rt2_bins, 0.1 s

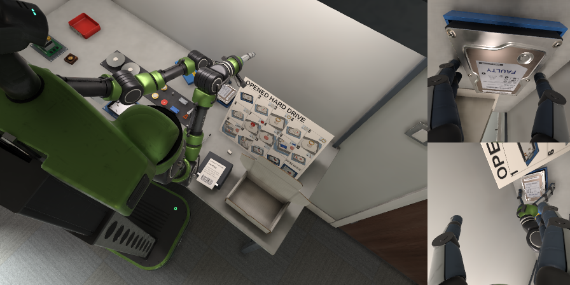R 617 -232 1164, 67 -1 -74, -66 45 -60, 126, tips 0 -75 146, 12 74 147, -12 74 147. L 686 -146 875, -10 -41 -91, 98 -21 -1, 126, tips 0 73 146, 12 -73 147, -12 -73 147. Base. Camera -94 -437 2034, 39 15 -91, 45 -89 5

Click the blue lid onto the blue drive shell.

0 128 128 128 128 128 128 0 128 128 128 128 128 128 128 128 128 128 128 128 128 128 128 0 128 128 128 128 128 128 128 128 128 128 128 128
